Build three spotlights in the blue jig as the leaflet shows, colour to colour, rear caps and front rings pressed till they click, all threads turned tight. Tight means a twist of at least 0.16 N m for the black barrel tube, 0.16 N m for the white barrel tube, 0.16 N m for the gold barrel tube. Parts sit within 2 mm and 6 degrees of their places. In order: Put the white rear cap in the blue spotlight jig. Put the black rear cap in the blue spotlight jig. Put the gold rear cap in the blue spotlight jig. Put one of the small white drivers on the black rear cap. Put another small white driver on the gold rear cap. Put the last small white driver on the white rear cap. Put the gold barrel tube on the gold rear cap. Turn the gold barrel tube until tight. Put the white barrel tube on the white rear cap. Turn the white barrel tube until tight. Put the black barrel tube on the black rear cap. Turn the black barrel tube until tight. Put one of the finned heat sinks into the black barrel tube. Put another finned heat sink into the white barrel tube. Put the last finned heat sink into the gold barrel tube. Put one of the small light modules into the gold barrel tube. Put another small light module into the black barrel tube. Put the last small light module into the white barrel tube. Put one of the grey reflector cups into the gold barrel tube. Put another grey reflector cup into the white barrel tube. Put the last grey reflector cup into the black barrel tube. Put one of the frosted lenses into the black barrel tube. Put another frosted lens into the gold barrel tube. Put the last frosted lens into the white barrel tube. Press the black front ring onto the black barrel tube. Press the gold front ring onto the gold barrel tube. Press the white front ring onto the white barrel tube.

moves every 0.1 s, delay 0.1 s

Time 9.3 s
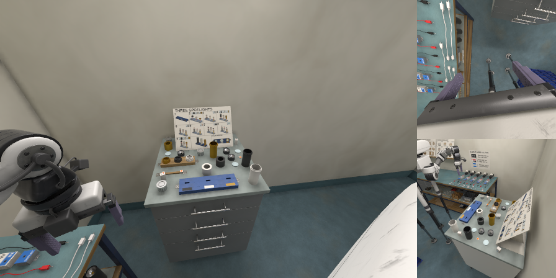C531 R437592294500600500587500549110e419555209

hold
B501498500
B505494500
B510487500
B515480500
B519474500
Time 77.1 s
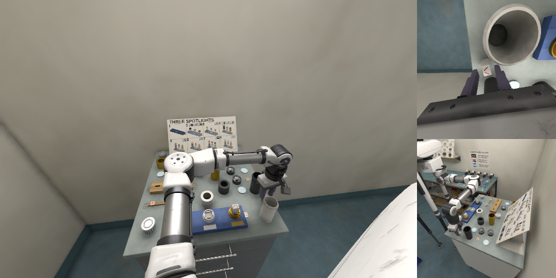C531 R569641355500600500405500467033e481580336

R500504500
hold
hold
R500500500500500500467
hold
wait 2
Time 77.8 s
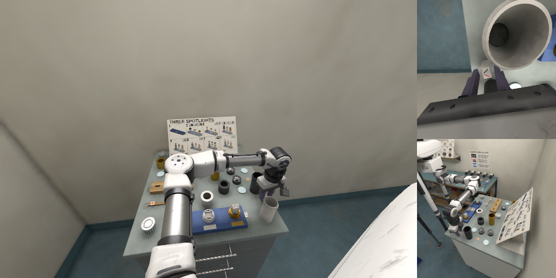C531 R569642355500600500405500467033e481580336

hold
hold
hold
hold
R500487500
R500473499
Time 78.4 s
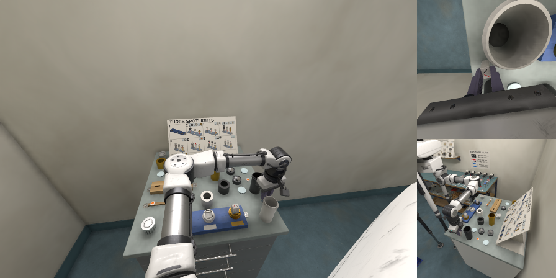C531 R569640355500600500405500467018e481579336

R500461499e500479498
R499454499e500475497
R492450497500497500500e493475495
R482453494499493499500e482476492
R468464490499486500500e470480489
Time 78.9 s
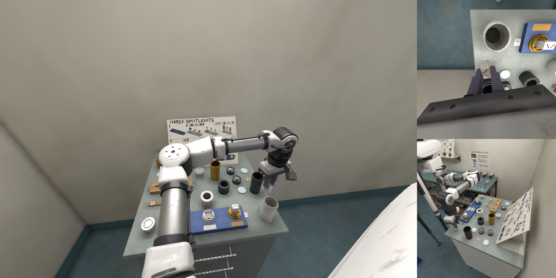C531 R567619354500600501407500464018e480570334

R456477486499478500500e459484485
R450489484500470500500
R448498484500466500500
R448504484499463500500e451495474
R448508484499462500500e452495470
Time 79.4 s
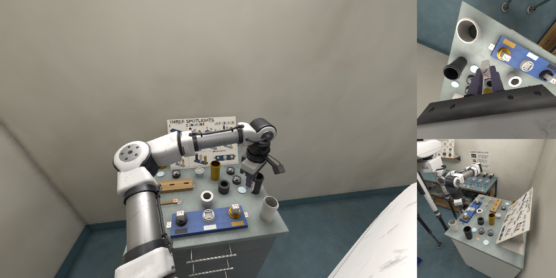C531 R542610346501600501435501424018e457562325

R448510484499462501500e454496467
R448511484499464501500e456498464
R449515484499468500500e458501461
R453520485500473500500e462506462
R462525489500481500500e471510469
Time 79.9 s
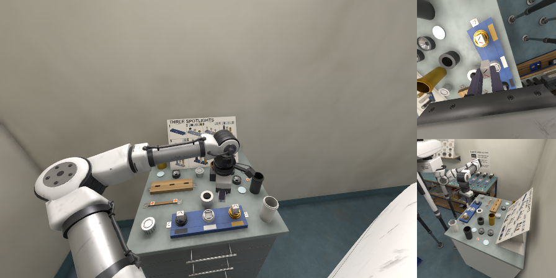C531 R514617337500600500496500400018e432561306

R473528492500489500500e480512478
R484527495499494501500e489511489
R493522498e495509497
R498513500
R500504500501500500500
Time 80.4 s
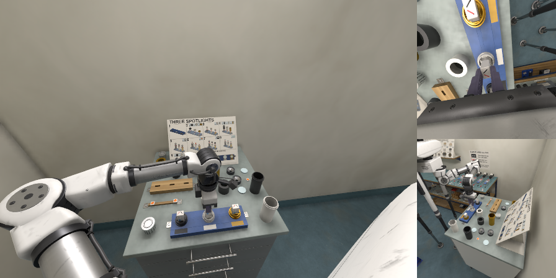C531 R504630334500600500512500401018e422567296

hold
hold
R501502501
R501505501
R501506500
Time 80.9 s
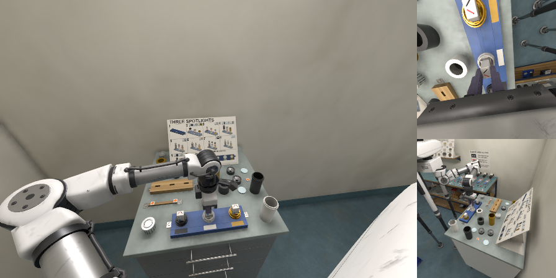C531 R504631334500600500512500401018e422567296

R500506500
R500506500
R500506500
R500505500
R500504500
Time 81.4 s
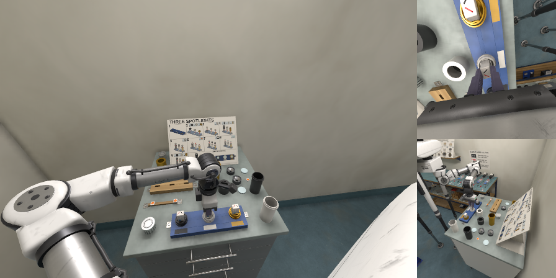C531 R504634334500600500512500401018e422569297

R500503500
hold
hold
R500500500
hold
hold
hold
R500500500500500500515
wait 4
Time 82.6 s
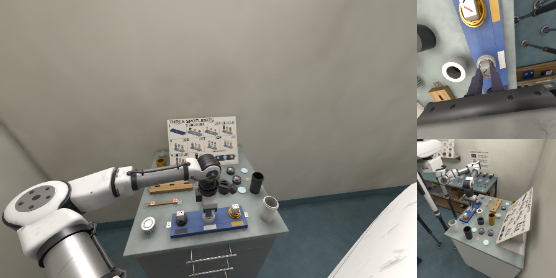C531 R504635334500600500512500401029e422569297

hold
hold
hold
R500489500500500500538
R501479502500499500500
R503475513500497500500
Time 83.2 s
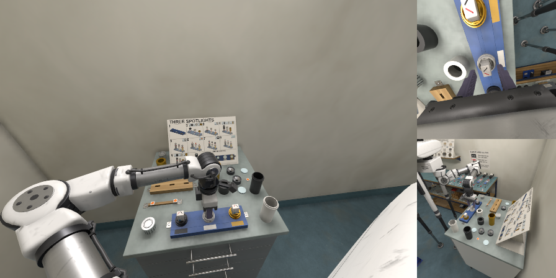C531 R504632334500600501512501401054e422569297

R505476526500494500500
R506482538499490500500e517488518
R508489545500487500500
R508492548500484500500
R508493549500482500500
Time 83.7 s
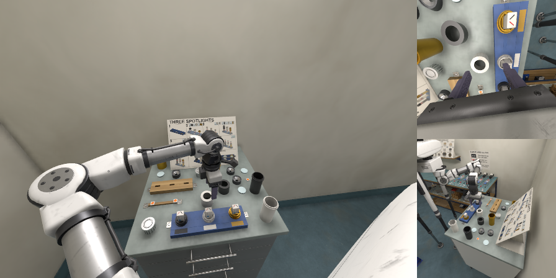C531 R507622352500600500529500404071e429563304

R508493549501481500500e526495523
R508493549501481500500e527495522
R508492548501482500500e528498522
R507493546501484500500e529499521
R506495541501487500500e527501518
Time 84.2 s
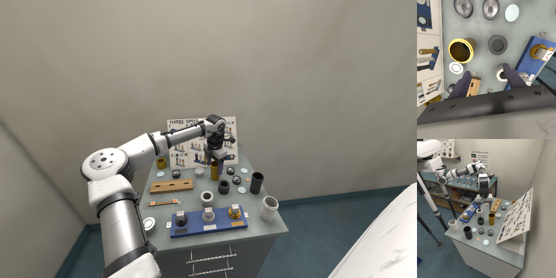C531 R512618381500600499562500422071e447562319

R505499535501490500500e524503515
R504505526501494500500e518506512
R503509517501497500500e511506508
R501507508
hold
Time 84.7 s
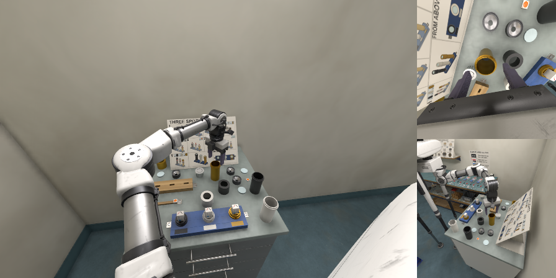C531 R514620394500600500570500429071e455564325

hold
R499508500
R499516500
R498520500
R499519500
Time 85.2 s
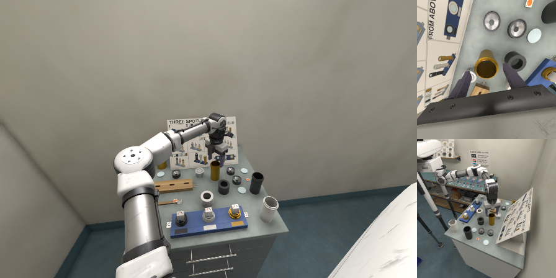C531 R514625394500600500570500429071e454567325

R499514500
R500509500
hold
hold
hold
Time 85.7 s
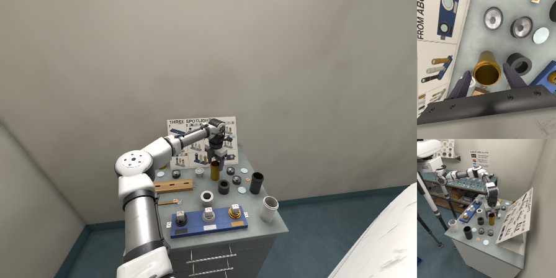C531 R514630394500600500570500429071e454570325

R500500500500500500460
R500500500500500500460
R500500500500500500460
hold
hold
R500500500500500500460
R500500500500500500490
R500500500500500500490
R500500500500500500490
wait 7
R500488500e502491499
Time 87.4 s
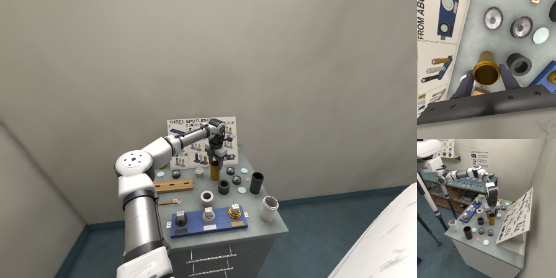C531 R514629394500600500570500429056e454570325

R501476498500499500500e502484497
R503466491500496500500e500480495
R505463484500492500500
R509465473500483500500
R512471464499474500500e491477487
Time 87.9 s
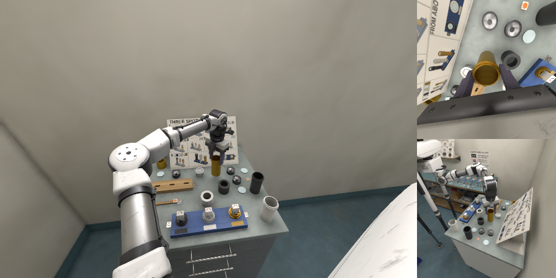C531 R515616390500600501574501433056e454562323

R513480461499469499500
R513488461499466499500e489492490
R513493462499464500500e491496492
R513496463499463500500e492499494
R513497464499463499500e492501495
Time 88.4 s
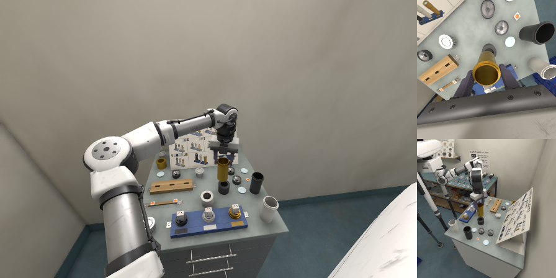C531 R521606370500600501599500485056e448554317

R512498463499464499500e494497494
R513498461499465500500e495499496
R513498460500465500500e496500497
R513500463500470500500e497506501
R511503467499477500500e499506502
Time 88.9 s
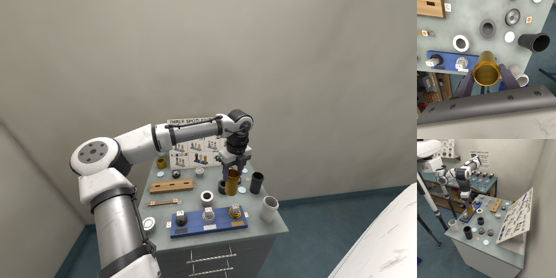C531 R528605349500600501586500551056e445553314

R508508477499486499500
R505511487499493500500
R502508494500497500500
hold
R500500500
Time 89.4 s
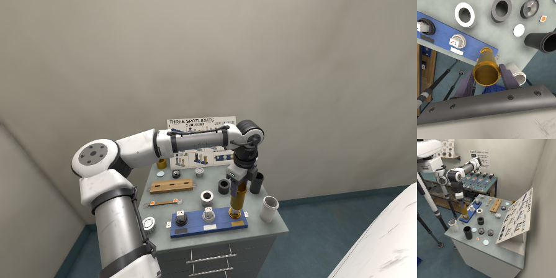C531 R532608338500600500571500570056e445554315

hold
R500501500
R499504500
R498508500
R498513500
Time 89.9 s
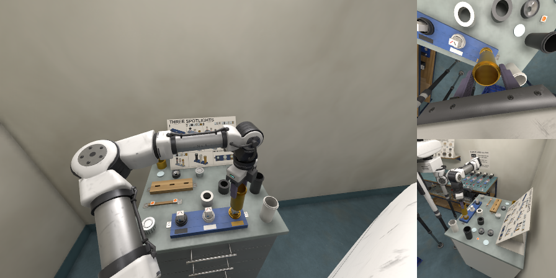C531 R531610338500600500571500570056e444555315

R499516500
R500516500
R500513500
R500509500
R500506500
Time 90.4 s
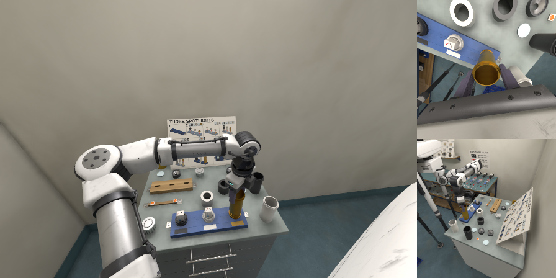C531 R531617338500600500571500570056e443559316

R500505500
R500505500
R500505500
R500504500
R500502500
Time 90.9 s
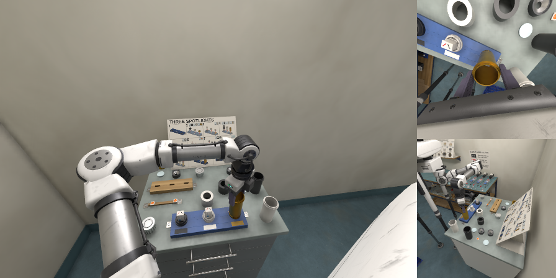C531 R531620338500600500571500570056e443560316

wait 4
R499501500
hold
R499502500
hold
hold
R500502500500505500500
